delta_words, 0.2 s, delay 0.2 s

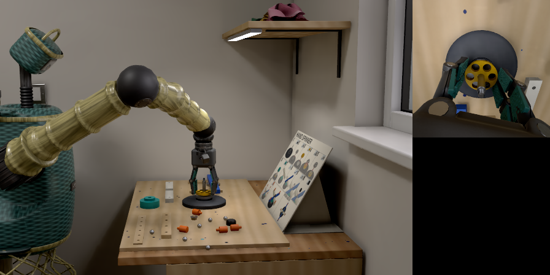R -10 453 1870, 0 100 0, -98 0 21, 59. Camera 519, 0 14 99, 100 1 0

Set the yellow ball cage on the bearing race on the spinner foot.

R down 5 tipaway 0 open 13
